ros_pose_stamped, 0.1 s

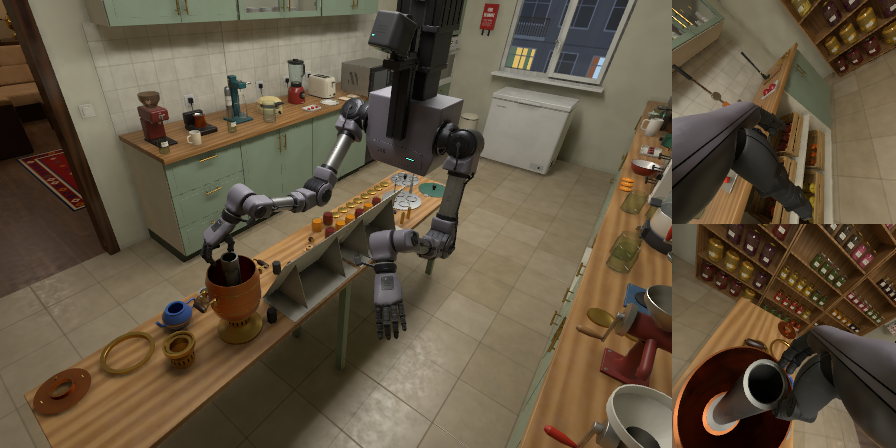R 691 -269 337, -1 -1 -100, 97 -24 -1, 43, tips 7 17 124, 23 74 125, 5 74 125, -11 40 65, -27 38 59. L 540 285 319, 4 25 -97, -83 -53 -17, 96, tips 15 12 123, 26 -105 124, 5 -106 125, -16 -106 122, -40 -102 103. Base. Camera 1188 607 1117, -65 -52 -55, -64 77 4
right_pose: {position: {x: 0.6915, y: -0.2687, z: 0.3373}, orientation: {x: -0.787, y: -0.617, z: 0.005, w: 0.000}}
right_gripper: {position: 0.0427}
right_thumb: {thumb_x: 0.0068, thumb_y: 0.0167, thumb_z: 0.1238}
right_index: {index_x: 0.0230, index_y: 0.0743, index_z: 0.1252}
right_middle: {middle_x: 0.0050, middle_y: 0.0744, middle_z: 0.1252}
right_ring: {ring_x: -0.0113, ring_y: 0.0398, ring_z: 0.0655}
right_little: {little_x: -0.0271, little_y: 0.0380, little_z: 0.0589}
left_pose: {position: {x: 0.5396, y: 0.2848, z: 0.3189}, orientation: {x: -0.874, y: 0.468, z: 0.043, w: 0.122}}
left_gripper: {position: 0.0960}
left_thumb: {thumb_x: 0.0150, thumb_y: 0.0120, thumb_z: 0.1231}
left_index: {index_x: 0.0259, index_y: -0.1054, index_z: 0.1244}
left_middle: {middle_x: 0.0050, middle_y: -0.1062, middle_z: 0.1253}
left_ring: {ring_x: -0.0161, ring_y: -0.1063, ring_z: 0.1217}
left_little: {little_x: -0.0397, little_y: -0.1020, little_z: 0.1032}
base: {forward: 0.0000, left: 0.0000, turn_left: 0.000}

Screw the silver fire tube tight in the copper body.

right_pose: {position: {x: 0.6926, y: -0.2623, z: 0.3349}, orientation: {x: -0.789, y: -0.614, z: 0.002, w: 0.001}}
right_gripper: {position: 0.0290}
right_thumb: {thumb_x: 0.0188, thumb_y: 0.0206, thumb_z: 0.1248}
right_index: {index_x: 0.0230, index_y: 0.0737, index_z: 0.1252}
right_middle: {middle_x: 0.0050, middle_y: 0.0738, middle_z: 0.1251}
right_ring: {ring_x: -0.0118, ring_y: 0.0398, ring_z: 0.0661}
right_little: {little_x: -0.0267, little_y: 0.0381, little_z: 0.0591}
left_pose: {position: {x: 0.5397, y: 0.2861, z: 0.3193}, orientation: {x: -0.874, y: 0.468, z: 0.042, w: 0.121}}
base: {forward: 0.0000, left: -0.0002, turn_left: -0.001}
